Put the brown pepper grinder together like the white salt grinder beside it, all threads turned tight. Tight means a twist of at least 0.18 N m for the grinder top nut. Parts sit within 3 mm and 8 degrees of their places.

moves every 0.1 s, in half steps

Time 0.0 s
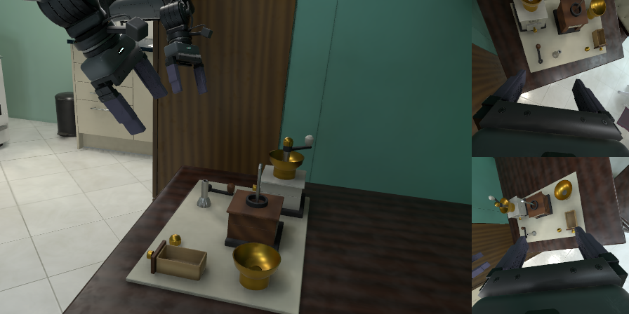C521 R469552423550583525480539410094e365507379 L476565529528588462440485421094e397519596

R500500500500500500460
R493506495497502501460 L490500498e496496509
R484518487494504504460 L476500495e492490525
R468536474487508505500 L458502491e480490528
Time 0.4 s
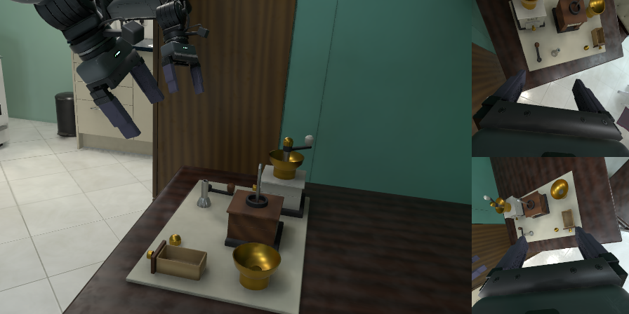C521 R467555421550584521477536410093e364507378 L473565529528588462440485421094e396518598

R452554459479514509500 L440500488e463498522
R441564450474516511460 L427500483e453504515
R435568447474518511462 L424500484e449504514
R435568447474518511500 L428500485e449502514
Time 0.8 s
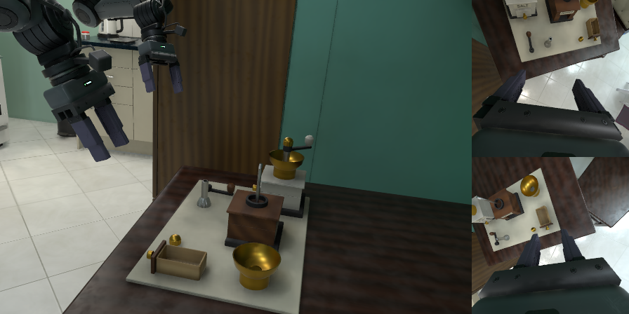C521 R453569410544590499463517408036e355507376 L457565526528588462440485421094e386518602

R437566448474516511500 L428500485e448500511
R448554457476514510500 L427500483
R465536470484510507500 L427502483
R483520484492506503500 L439500486
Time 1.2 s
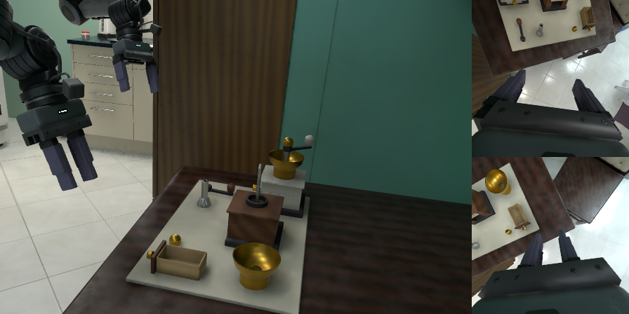C521 R444579402537591482455501411034e349505375 L441565522528588462440485421094e375518605

R494508493 L456500491
L476500495
L490500498
hold
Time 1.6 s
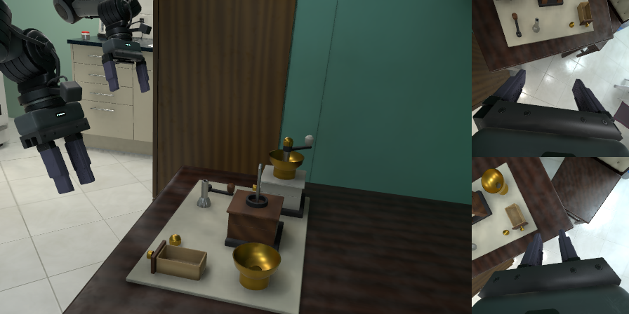C521 R443580401537591481454500411034e349505375 L436565521528588462440485421094e370517606

hold
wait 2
B500500506
B500500520
B500500537
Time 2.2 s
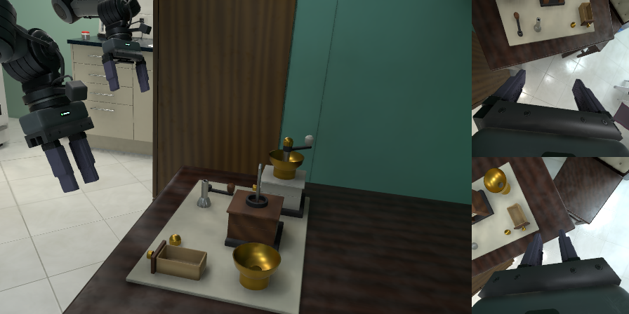C521 R446580403537591482457500410034e352505375 L436565523529588463442485420094e367517607

R499500502 B500500551
B500500558
B500500559
B500500551
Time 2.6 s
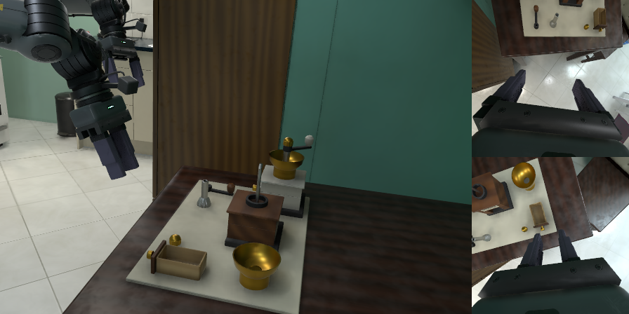C521 R460580421540591489472500404034e373505377 L431565537534588468457485411094e349517608

B500500537
B500500518
hold
hold
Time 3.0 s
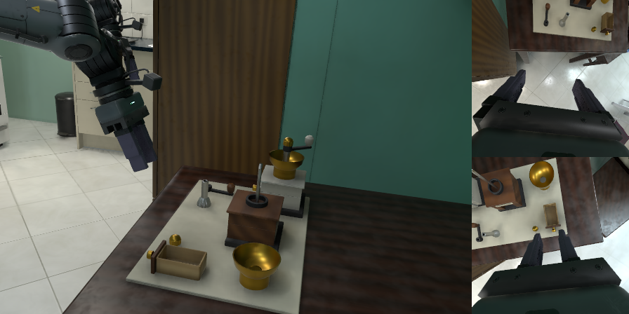C521 R466580429540591492479500402034e381505379 L428565543537588471463485408094e341517607

hold
hold
hold
R500504500 L500504500
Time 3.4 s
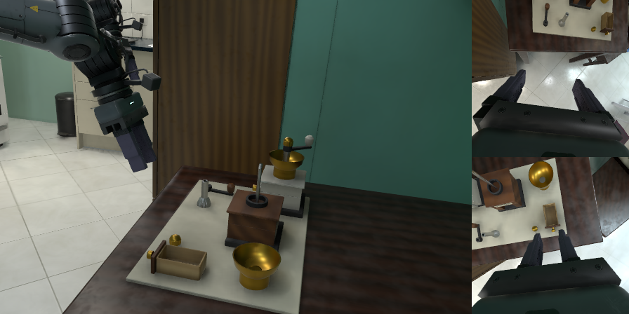C521 R465580428540591492479500402034e381505378 L428565542537588471463485408094e341517607

R500514500e500514500 L500514500e500514500
R500526500e500530500 L500526500e502530501
R500538500e500540500 L500538500e500540500
R500548500e500540500 L500546500e496540498
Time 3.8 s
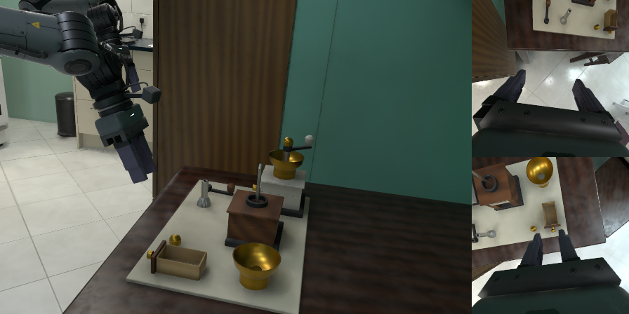C521 R466587428540591492479500402034e381511378 L428572542537588471463485408094e341522607

R500550500e500540500 L498550499e494540500
R500544500e500540500 L498544499e496540500
R500540500e500540500 L500540500e500540500
R500540500e500540500 L500540500e500540500
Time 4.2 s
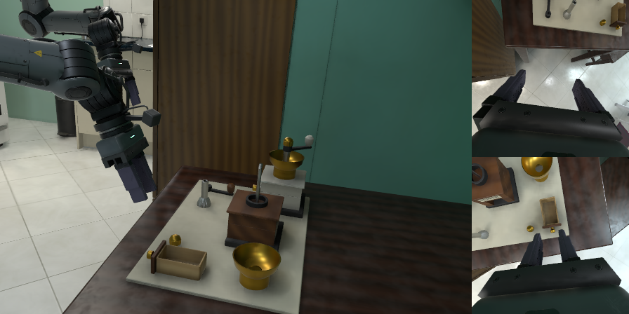C521 R466597428540591492479500402034e381520378 L428582542537588471463485408094e340531607

R500540500e500540500 L500542500e500540500
R500540500e500540500 L500542500e500540500
R500540500e500540500 L500540500e500540500
R500540500e500540500 L500540500e500540500
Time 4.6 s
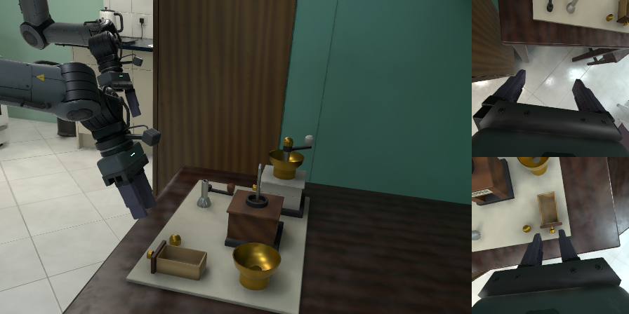C521 R465606428540591492479500402034e381528378 L428591542537588471463485408094e340540607

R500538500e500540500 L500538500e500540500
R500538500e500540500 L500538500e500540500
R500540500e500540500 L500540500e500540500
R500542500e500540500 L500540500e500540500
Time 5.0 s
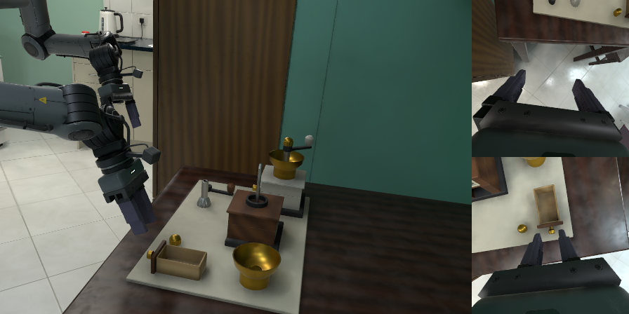C521 R465615428540591492479500402034e381537378 L428600542537588471463485408094e340549607

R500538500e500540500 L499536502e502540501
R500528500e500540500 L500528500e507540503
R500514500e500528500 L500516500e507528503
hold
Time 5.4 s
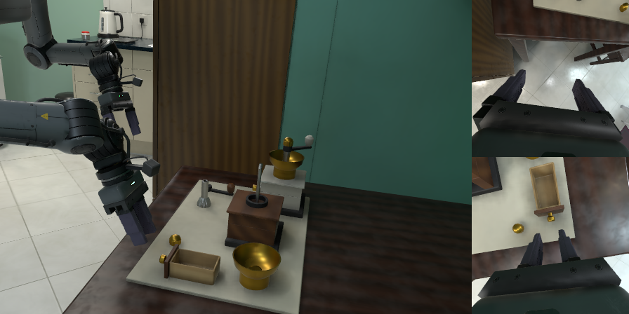C521 R465620428541591492479500402034e381545378 L428605542537588471463485408094e341557607

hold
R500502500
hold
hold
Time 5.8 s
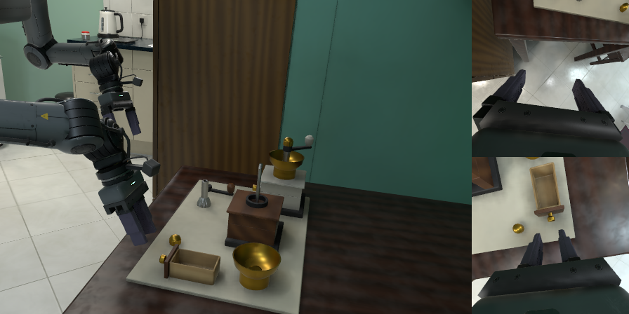C521 R465620428540591492479500402034e381545378 L428605542537588471463485408094e341557607

R514500493
R529500488
R533498488498498499500
R526500489
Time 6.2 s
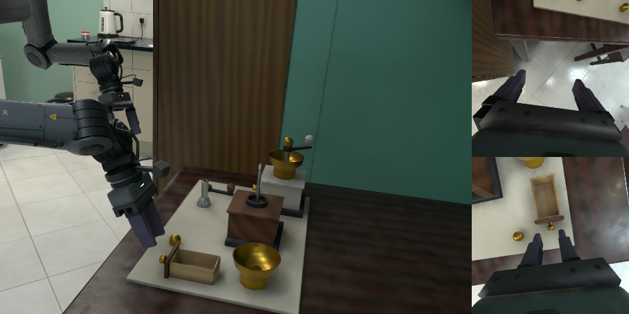C521 R471619426541591491480500402034e383546379 L428605542537588471463485408094e341557607

R516500493
R508500497
hold
hold
hold
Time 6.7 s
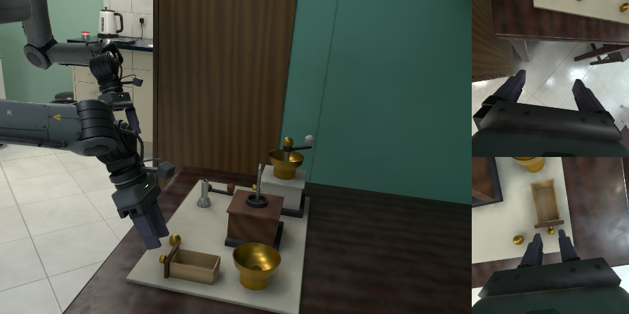C521 R473619425541591491480500402034e385546380 L428605542537588471463485408094e341557607

R503514499501500498500
R505530498
R505544498
R507552499
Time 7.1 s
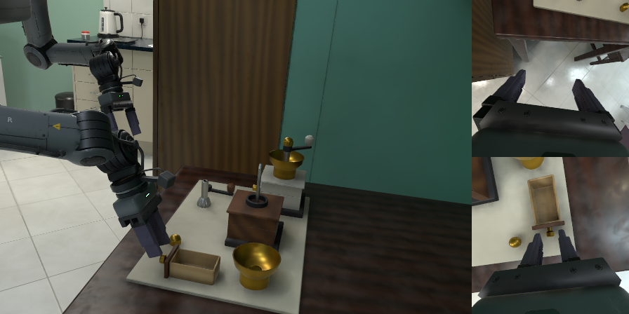C521 R474625425541591491480500402034e385546380 L428605542537588471463485408094e341557607

R505544498
R504528500
R502512501
hold
